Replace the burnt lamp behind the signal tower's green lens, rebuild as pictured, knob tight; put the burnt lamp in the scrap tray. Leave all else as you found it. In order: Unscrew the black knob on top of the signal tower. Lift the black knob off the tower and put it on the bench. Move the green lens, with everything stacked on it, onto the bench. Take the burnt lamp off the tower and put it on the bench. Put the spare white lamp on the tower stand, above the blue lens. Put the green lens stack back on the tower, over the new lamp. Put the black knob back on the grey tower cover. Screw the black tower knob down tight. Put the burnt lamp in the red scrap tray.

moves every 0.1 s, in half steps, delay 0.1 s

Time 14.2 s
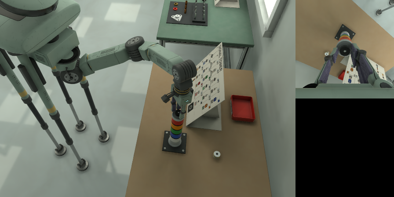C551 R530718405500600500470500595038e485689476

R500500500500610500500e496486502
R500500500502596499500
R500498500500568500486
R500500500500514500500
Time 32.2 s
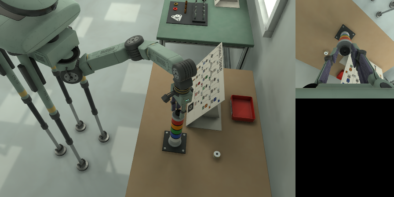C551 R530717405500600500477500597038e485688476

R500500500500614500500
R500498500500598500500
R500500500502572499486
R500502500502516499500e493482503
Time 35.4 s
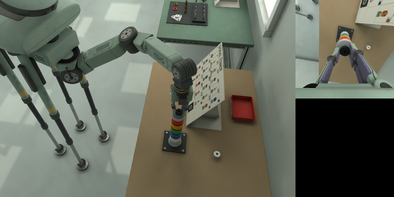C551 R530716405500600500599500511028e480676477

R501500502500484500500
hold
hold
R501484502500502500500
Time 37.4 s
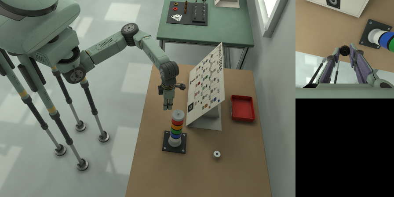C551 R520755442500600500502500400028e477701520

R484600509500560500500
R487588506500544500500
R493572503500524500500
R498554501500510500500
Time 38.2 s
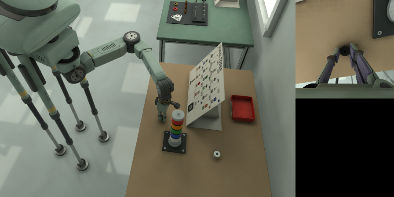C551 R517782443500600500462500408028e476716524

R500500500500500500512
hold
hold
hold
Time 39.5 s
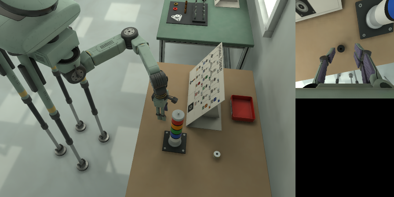C551 R517768438516598493460500409060e474711526

R498458460483508466500
R498456460482506464500
R499458461482506464500
R498458460480508465500
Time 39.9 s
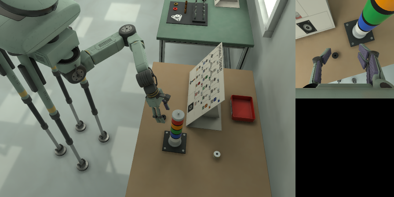C551 R516759430540590480455501411078e471709530

R498456460480508465500
R498456460481508467500
R500458459479508468500
R509464455479506468500
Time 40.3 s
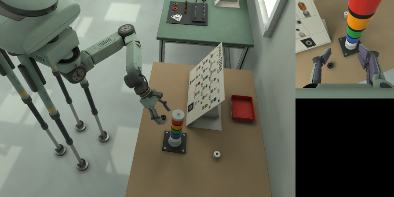C551 R516749422559574467450501413078e470710532

R521474452483506470500
R539492448489506479500
R553508455493502488500
R547514467
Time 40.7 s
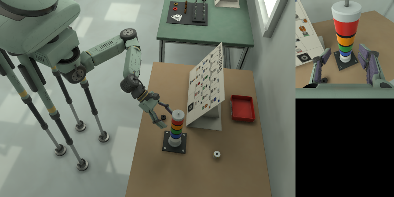C551 R520744412570556456447501415078e473716529

R531512480499500498472
R516506491
R507504497
hold
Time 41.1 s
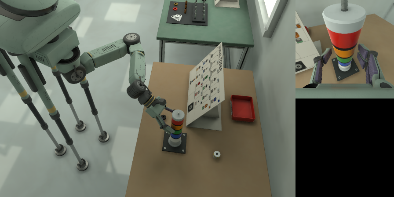C551 R527746406571554455446501416072e476719524

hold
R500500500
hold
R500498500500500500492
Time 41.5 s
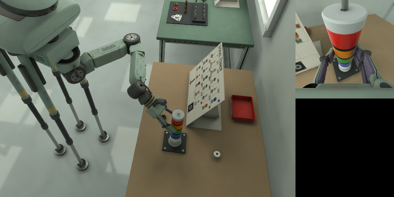C551 R527746406571554455446501416055e476719524

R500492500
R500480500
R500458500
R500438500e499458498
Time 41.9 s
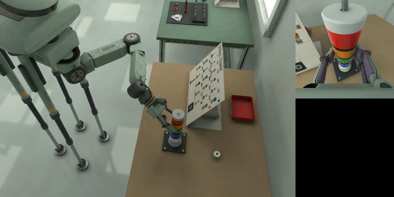C551 R528745406571554455446500416055e476718524

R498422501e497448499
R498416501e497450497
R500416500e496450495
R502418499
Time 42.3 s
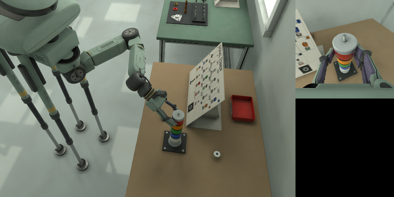C551 R527730407571554455446500416056e476709523

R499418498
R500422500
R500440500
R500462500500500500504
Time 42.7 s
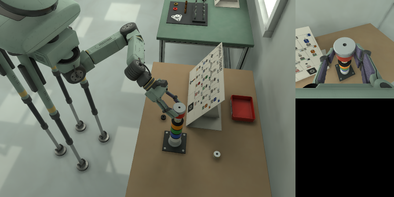C551 R527714406571554455446500416054e475700522

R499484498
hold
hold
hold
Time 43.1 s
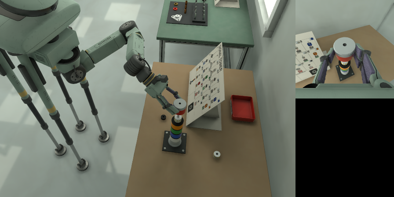C551 R527708406571554455446500416054e475697521

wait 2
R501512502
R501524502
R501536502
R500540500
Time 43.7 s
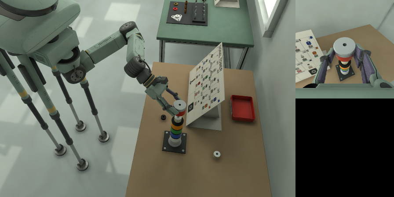C551 R527712406571554455446501416054e475699521

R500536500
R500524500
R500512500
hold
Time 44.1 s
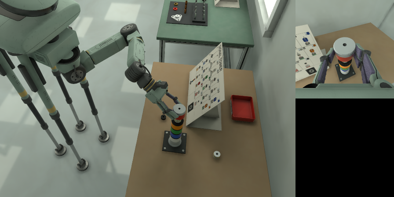C551 R527718406571554455446500416054e475703522

hold
hold
R500514500
R500530500
R498542501
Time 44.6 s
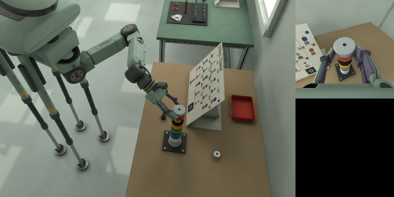C551 R527720406571555455446500416054e476703522

R498542501e501522506
R500534500e500514504
R500522500e500510504
R500512500e500506504
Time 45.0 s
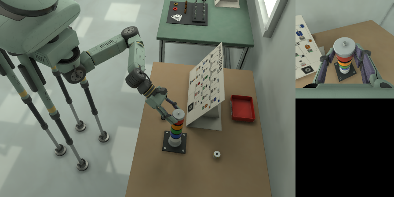C551 R527728406571554455446500416054e476708523

Re499498503
hold
hold
R500500500498500501513
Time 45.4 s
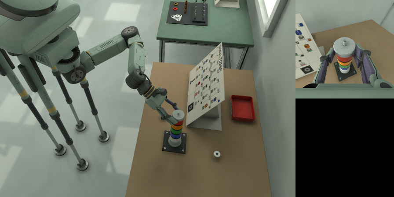C551 R527729406571554455446501416054e476708523

hold
hold
hold
R500504500
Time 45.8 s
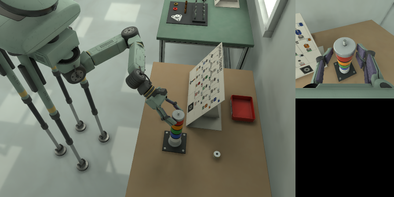C551 R527729406571554455446500416067e476708523

R500520500
R500542500
R500564500
R502574499
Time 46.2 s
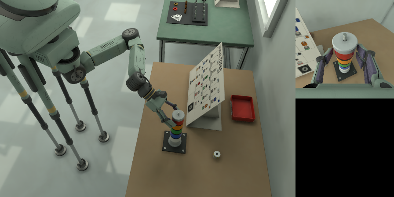C551 R527735406571554455446500416067e476711524

R500564500
R500542500500500500481
R500518500
R500510500
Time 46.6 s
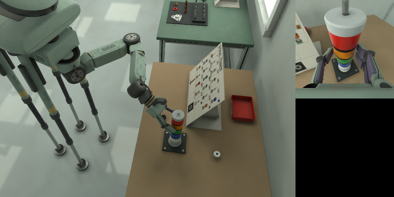C551 R527746406571554455446500416066e476719524

hold
hold
hold
hold
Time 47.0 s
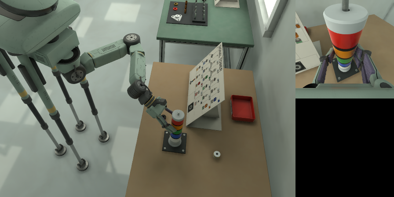C551 R527746406571554455446500416055e476720524

R500494500503500501490
R500484500e502478495
R500458500500500500500e499468503
R498436501e497460503
